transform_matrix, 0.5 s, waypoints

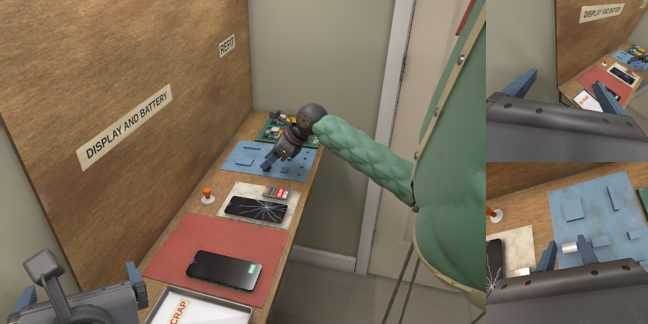R 564 -467 29, 64 6 -77, 9 -100 0, 41. L 534 235 283, 71 -59 -38, -67 -73 -13, 110. Base. Camera 192 428 665, 38 -75 -55, -91 -42 -6
right matrix: 0.764 0.086 0.639 0.564 0.065 -0.996 0.055 -0.467 0.641 -0.001 -0.767 0.029; gripper: 0.041
left matrix: 0.201 -0.670 0.715 0.534 -0.348 -0.731 -0.587 0.235 0.916 -0.130 -0.380 0.283; gripper: 0.110
base: 0.000 0.000 0.000

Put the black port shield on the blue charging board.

right matrix: 0.764 0.086 0.639 0.564 0.065 -0.996 0.055 -0.467 0.642 -0.001 -0.767 0.015
left matrix: 0.201 -0.670 0.715 0.534 -0.347 -0.731 -0.587 0.235 0.916 -0.130 -0.380 0.282
